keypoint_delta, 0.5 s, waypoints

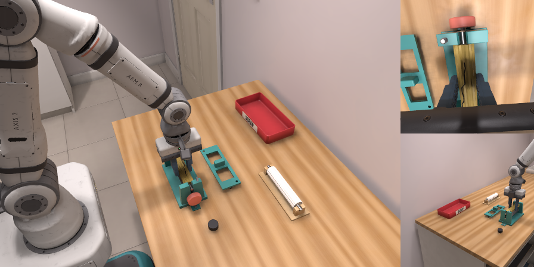R -94 681 600, 0 100 1, -93 0 -37, 28. Base. Camera 750, -4 68 74, 100 7 0

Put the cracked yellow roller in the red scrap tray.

R500491500474499490525499510 B500500500
